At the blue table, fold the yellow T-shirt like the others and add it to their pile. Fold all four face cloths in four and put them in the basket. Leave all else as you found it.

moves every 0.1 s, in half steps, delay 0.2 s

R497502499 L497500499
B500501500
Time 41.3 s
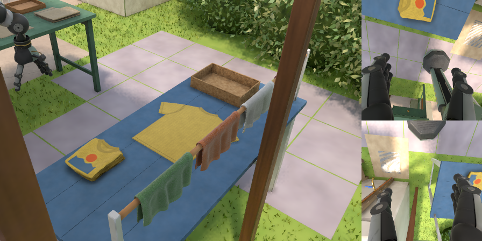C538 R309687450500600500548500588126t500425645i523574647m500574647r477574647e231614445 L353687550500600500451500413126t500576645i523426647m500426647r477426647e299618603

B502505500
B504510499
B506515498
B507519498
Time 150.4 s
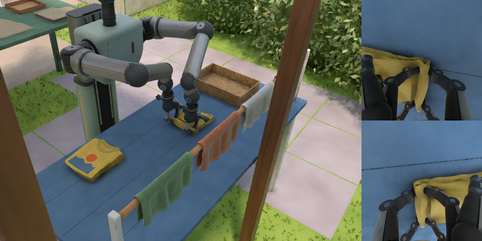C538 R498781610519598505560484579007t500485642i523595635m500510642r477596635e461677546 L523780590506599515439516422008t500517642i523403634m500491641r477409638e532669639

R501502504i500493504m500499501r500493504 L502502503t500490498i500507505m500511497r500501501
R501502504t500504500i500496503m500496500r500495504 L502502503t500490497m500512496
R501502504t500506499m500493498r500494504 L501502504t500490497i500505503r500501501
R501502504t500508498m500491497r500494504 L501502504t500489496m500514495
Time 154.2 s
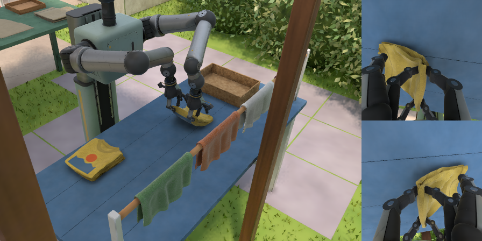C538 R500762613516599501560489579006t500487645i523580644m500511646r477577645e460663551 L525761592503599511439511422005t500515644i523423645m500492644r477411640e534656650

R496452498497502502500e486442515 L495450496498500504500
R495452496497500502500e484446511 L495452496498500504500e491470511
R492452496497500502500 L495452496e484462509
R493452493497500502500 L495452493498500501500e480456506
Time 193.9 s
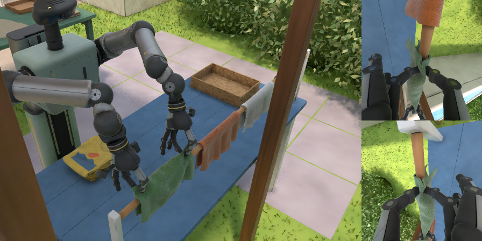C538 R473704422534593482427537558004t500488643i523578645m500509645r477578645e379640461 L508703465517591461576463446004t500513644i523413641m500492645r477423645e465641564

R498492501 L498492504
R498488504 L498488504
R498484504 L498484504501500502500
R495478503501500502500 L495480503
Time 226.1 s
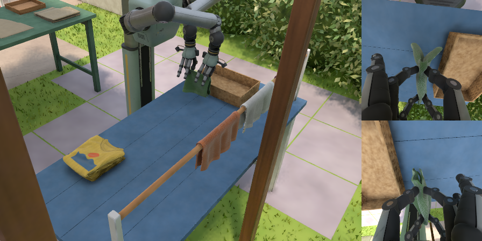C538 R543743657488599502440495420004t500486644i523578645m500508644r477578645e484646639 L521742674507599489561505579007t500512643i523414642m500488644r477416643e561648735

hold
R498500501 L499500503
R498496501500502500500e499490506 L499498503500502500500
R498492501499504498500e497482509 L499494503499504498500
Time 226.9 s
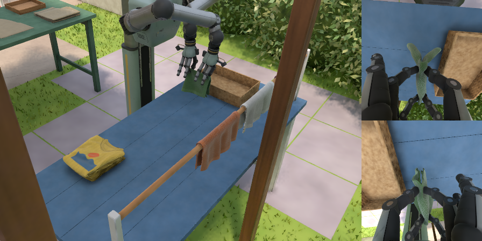C538 R543740657489599502436495424004t500486644i523578645m500508644r477578645e482643641 L522739674507599487565505576007t500512643i523414642m500488644r477416643e562647736

R509480499498514497500m500486494 L516480509498514497500
R512478499497516495500 L524478510498514497500
R516478499497516495500 L530478511497516495500
R520478498497518495500m500486494 L535478512497520492500
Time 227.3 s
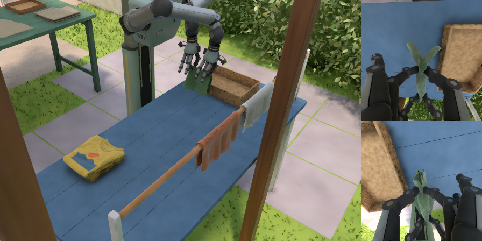C538 R546736656492600501429495430004t500486644i523578645m500508644r477578645e481641641 L525735675508599485572505570007t500512643i523414642m500488644r477416643e564644741

R526478499497520492500 L541480513497522492500
R529480500497522492500 L545482513498522494500
R533480499497524492500t500512495e511488516 L551480511497522492500
R536482499497524492500e514482524 L556482510497522492500
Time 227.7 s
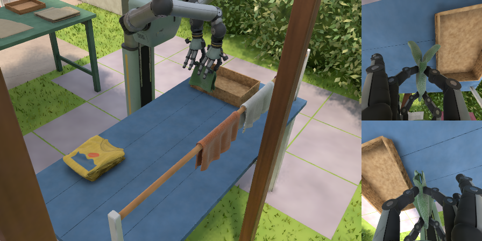C538 R551731655497600500419498442004t500486644i523578645m500508644r477578645e482640642 L534730678510598481582502557006t500512643i523414642m500488644r477416643e568640748

R539484500497524492500e516488523 L560484512497524492500
R542486501499522491500 L562486513499524491500
R542488501499522491500 L563488510499524491500
R540490499498524489500m500486494 L562490509499522491500e517494542
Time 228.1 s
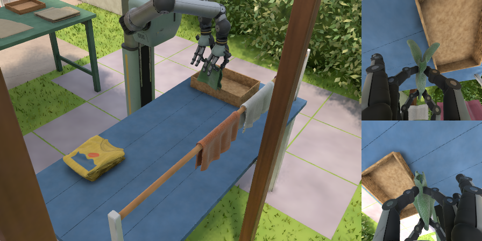C538 R560727655502600498410502457004t500486644i523578645m500508644r477578645e485638647 L547726680513597477591498542006t500512643i523414642m500488644r477416643e573639758

R540492502498524489500 L562492509499522491500e514494539
R540492502499522491500 L562492509499524491500
R542492501499522491500 L563494507499524491500
R542496501500522490500 L565496506499522488500
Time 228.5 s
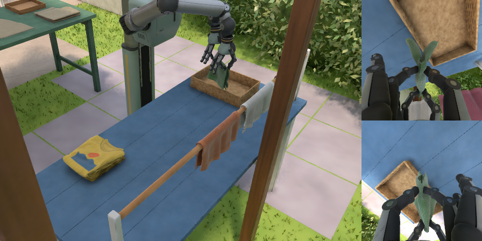C538 R569725654509600496404507473004t500486644i523578645m500507644r477578645e490640650 L561724681514596474596492526006t500512643i523414642m500488644r477416643e577638766

R540498502499522488500 L565498506499522488500
R540498502499524488500 L562498506500524490500
R540498502500524490500 L562500506500522490500
R542500501500522490500 L563502503500522490500
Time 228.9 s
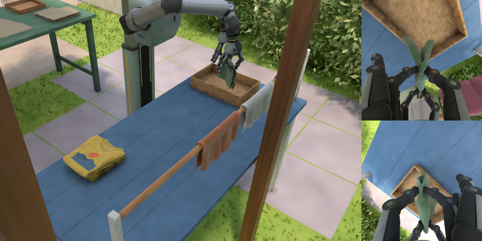C538 R580724654516599494401515493004t500486644i523578645m500507644r477578645e494642652 L577723682517594471599484507006t500512643i523414642m500488644r477416643e580639773

R542502501501522487500 L564502502500522490500e506504515
R540504502501522487500 L566502501501522487500e505502514
R539506500502522489500 L562504499501522487500e506506508
R540506502502522489500 L562508499502522489500e506510505
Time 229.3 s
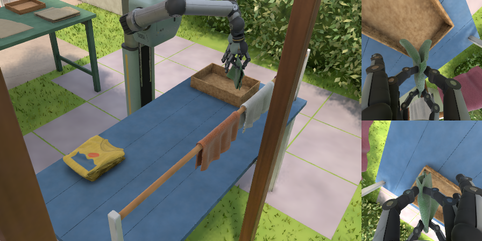C538 R588725654522597491403522507004t500486644i523578645m500507644r477578645e499646655 L590723682519593469597477492006t500512643i523414642m500488644r477416643e582640777

R542508501501522487500 L564510497502522489500e507510503
R540510502501522487500 L563510496502522489500e506510498
R538512498504522488500 L561512494501522487500e505510497
R536516499504520488500 L556514493501522487500
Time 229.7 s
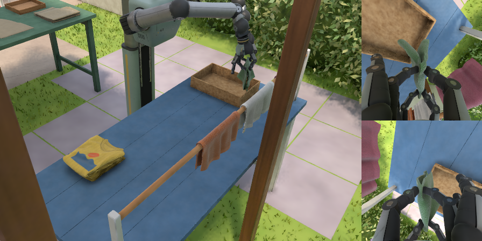C538 R598726654528595488408530524004t500486644i523578645m500507644r477578645e503650658 L605725681521592467592470476006t500512643i523414642m500488644r477415643e583642777

R533514499501520487500 L553516493504522488500
R529516500502520489500 L549516490504520488500
R525516497504520488500 L545518488502518489500e510524486
R522518497504518488500 L541518489502518489500e513530487
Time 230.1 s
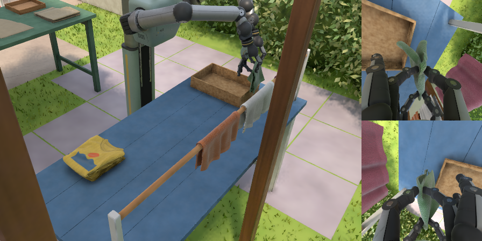C538 R606729653534593486415537538003t500486644i523578645m500507644r477578645e507655660 L617728679524591465584463461006t500512643i523414642m500488644r477415643e584645775

R519518496502516489500 L534520489502518489500e510524486
R515518497503514491500 L526516489502514489500e503516483
R511516498503512491500 L522516490502512492500
R507516495503510493500 L518514490503510493500
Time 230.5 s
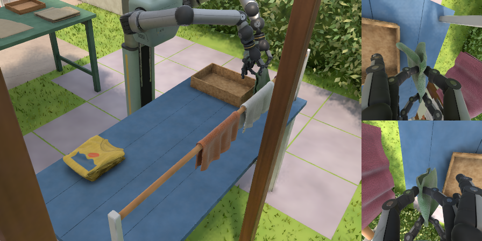C538 R611733652539590483424542549003t500486644i523578645m500507644r477578645e509659660 L625732676526589464575458450006t500512643i523414642m500488644r477415643e586650772

R505514497501510494500 L516514491503508493500
R504512499501508494500 L512512492501508494500
R503508498501506494500 L507508495499506496500
R502506499 L503506498501504497500e506516498
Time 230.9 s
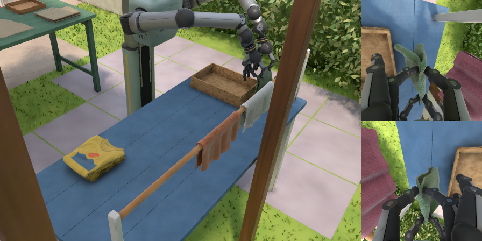C538 R613736652542589481430545555003t500486644i523578645m500507644r477578645e509662659 L629735674528589464570455444006t500512643i523414642m500489644r477415643e586652769

L502504499e508518497
R497504499
R497502499 L497500499
hold
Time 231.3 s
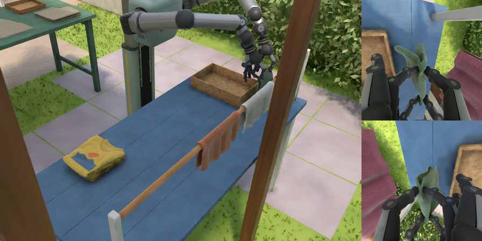C538 R613737651543588481431545556003t500486644i523578645m500507644r477578645e509662659 L630736674528589463568455443006t500512643i523414642m500489644r477415643e587654769

hold
hold
hold
hold
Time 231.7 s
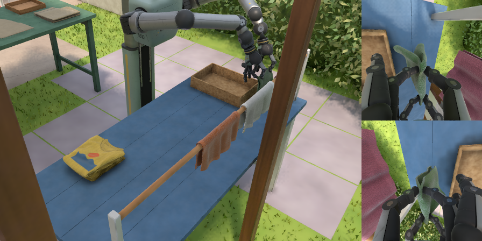C538 R613737651543588481431545556003t500486644i523578645m500507644r477578645e509662659 L630736673528589463569455443006t500512643i523414642m500489644r477415643e587654769

R496498501
L498500501
hold
hold
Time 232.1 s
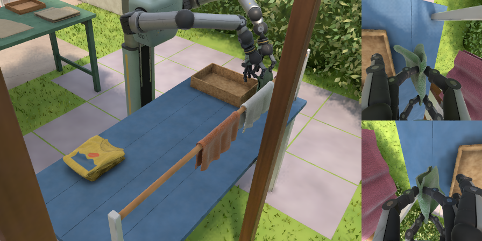C538 R613737651543588481431546556003t500486644i523578645m500507644r477578645e509662658 L630736673528589463569455443006t500512643i523414642m500489644r477415643e587654769

hold
hold
hold
hold
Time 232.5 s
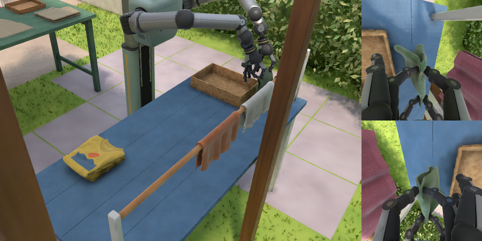C538 R613737651543588481431545556003t500486644i523578645m500507644r477578645e509662658 L630736674528589463569455443006t500512643i523414642m500489644r477415643e587654769

hold
hold
hold
R498502501
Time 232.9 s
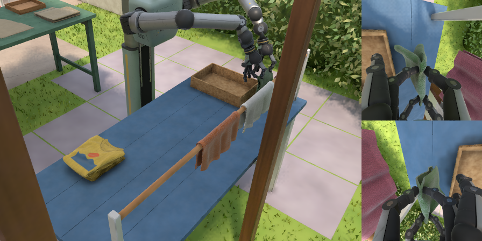C538 R613737651543588481431545556003t500486644i523578645m500507644r477578645e509662658 L630736674528589463569455443006t500512643i523414642m500489644r477415643e587654769

R497504499 L497504499
R499506498501502502500 L499508498
R499508498 L499510498
R500512500501500502500 L500512500501500502500
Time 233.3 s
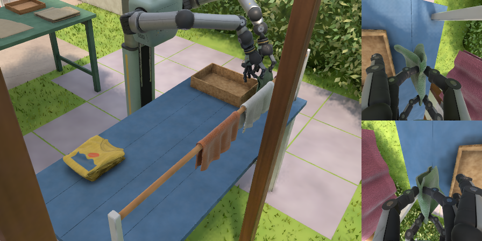C538 R613738651542589481431545557003t500486644i523578645m500507644r477578645e509663659 L630737673528589463569455443006t500512643i523414642m500489644r477415643e587655769

R500516500 L500514500
R499520498501500502500 L497518499501500502500
R497522499502500503500 L497522499502500503500
R494526502 L494526502502500503500
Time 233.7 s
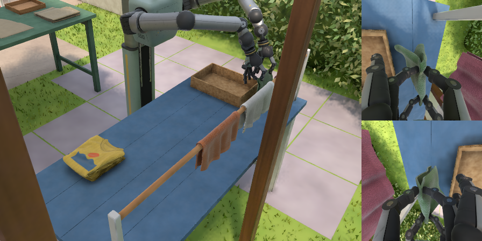C538 R613741651541589482430543557003t500486644i523578645m500507644r477578645e510665660 L630740673527589464569456443006t500512643i523414642m500489644r477415643e587656768

R491528504502500503500 L492528506504500502500
R486526507504500502500 L486528507504500502500m500514494
R479526512504500502500 L479526512503500505500
R474524515503500505500 L472524516503500505500
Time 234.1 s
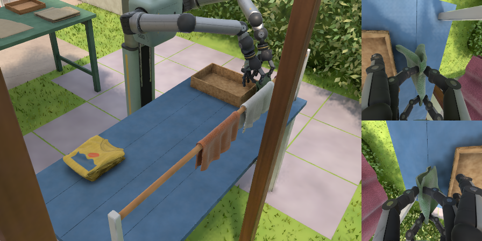C538 R612747652539591484429540558003t500486644i523578645m500507644r477578645e511667659 L629746674525591466570459442006t500512643i523414642m500488644r477415643e588659766

R470520520503500505500 L470520520503500505500
R467516523503500505500 L468516524503498505500
R464514522505498507500 L465512524503498505500
R463512523505498507500 L464510525505500507500
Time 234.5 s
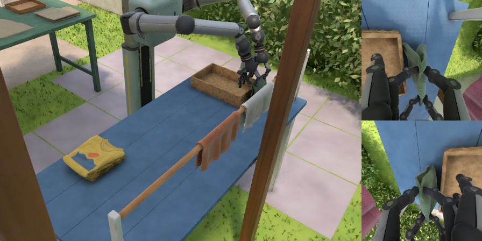C538 R606751656536592486428537559003t500486644i523578645m500507644r477578645e509668655 L623750678521593469572464441006t500512643i523414642m500488644r477415643e589660769

R464510525503500505500 L464510525505500507500
R465508527503500505500 L464508525505500504500m500515494
R464506525505500507500 L465506527505500504500
R464508525505500507500 L464506525505500507500
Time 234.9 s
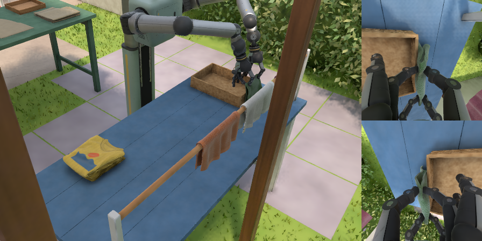C538 R599754661532594489426532559003t500486644i523578645m500507644r477578645e506668652 L616752683518594472574468440006t500512643i523414642m500488645r477415643e590659773

R465508524505500507500e492494491 L465508524505500507500e501494512
R465510527505500507500e492494491 L465510527505498507500t500490496e501494512
R465508527503500505500 L465510527503498505500
R465512524503500505500m500485493 L465510524503500505500
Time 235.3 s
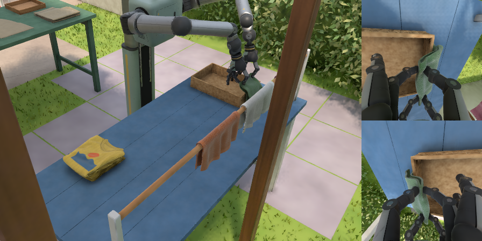C538 R591755667528596492425526560004t500486644i523578645m500508645r477578645e504666649 L608754689514596475576474440006t500512643i523414642m500488645r477415642e590658776

R465514524505500507500 L465512524506500505500
R465516524505500507500 L465514524506500505500
R465516524503498505500 L467516525505500507500m500516493
R467518523503498505500 L468520524503498505500
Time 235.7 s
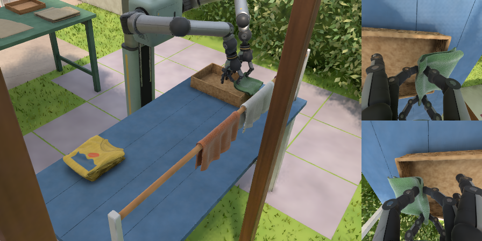C538 R584758672524597495424522561003t500486644i523578645m500507645r477578645e502667647 L601757694510597478577478439006t500511643i523414642m500488645r477415642e591659778

R469522522505500507500 L469522522503498505500
R472526519505500507500 L472526519503500505500
R476530519503500505500 L475528520505500507500
R480530516503500505500 L478530518
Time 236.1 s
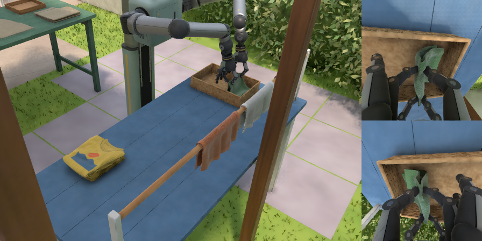C538 R578762677520598498422517561003t500486644i523578645m500508645r477578645e502670645 L595761699507598481578483440006t500511643i523414642m500488645r477415642e592661781

R482530512503500505500 L482530512503500505500e501510494
R485530510503500505500 L485530510503498505500
R488528508 L488528508
R492526506502500503500 L492526506502500503500
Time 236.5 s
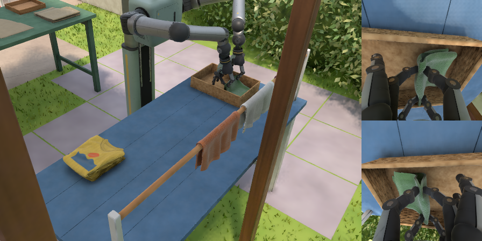C538 R574769680516599501422512561003t500486644i523578645m500508645r477578645e502674645 L591768702503599484579488440006t500511643i523414642m500488645r477415642e592663780

R493524505 L493522505
R494520502501500502500 L495520503504500502500
R496516501501500502500 L497518502
R496514501e501500502 L497514502501500502500
